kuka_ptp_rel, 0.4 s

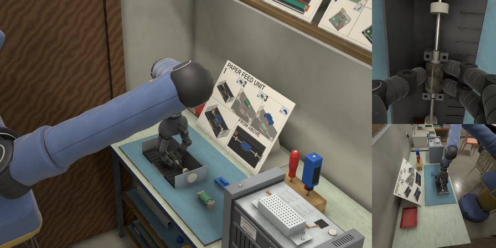R joints 123 32 -123 116 -65 19 -5, 686 -145 813, 0 0 -100, -100 7 0, 22, tips 0 -22 177, 15 22 178, -15 22 179. Torso joints 466. Camera -227 -1510 1971, 49 69 -53, 82 -58 0

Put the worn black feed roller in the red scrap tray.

PTP_REL {A1 2.56, A2 -0.55, A3 2.03, A4 -1.45, A5 -2.22, A6 3.97, A7 -1.12}
GRIP(6.3)
SET_thumb({thumb_x 0.0, thumb_y 3.0, thumb_z -1.1})
SET_index({index_x 0.0, index_y -1.9, index_z -1.1})
SET_middle({middle_x 0.0, middle_y -3.4, middle_z -1.3})
